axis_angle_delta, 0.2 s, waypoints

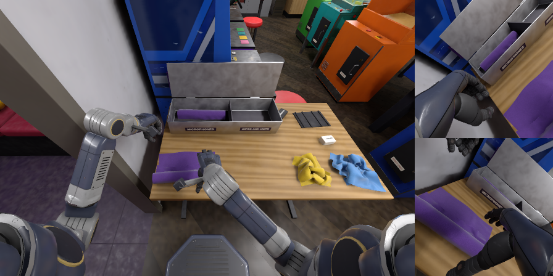R 387 17 93, 13 7 -99, 98 16 14, 96, tips 47 -26 114, 24 110 121, 5 110 126, -15 111 120, -31 100 105. L 497 207 172, 7 -2 -100, -97 25 -7, 22, tips 15 -28 125, 21 -66 126, 4 -66 126, -13 -66 121, -28 -68 110. Base. Head 0 52. Camera 108 1 659, 61 0 -79, 0 -100 0

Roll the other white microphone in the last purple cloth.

right position: -0.2 0.3 0.0; rotation: -0.04 -1.00 0.00 0.9; thumb: 0.2 0.1 0.0; index: 0.1 1.0 -0.5; middle: 0.0 1.1 -0.4; ring: -0.1 1.1 -0.5; little: -0.1 0.4 -0.2
left position: 0.0 0.0 0.0; gripper: 2.2; thumb: 0.0 0.1 0.0; index: 0.0 0.0 0.0; middle: 0.0 0.0 0.0; ring: 0.0 0.0 0.0; little: 0.0 0.0 0.0
base: 0.0 0.0 0.0
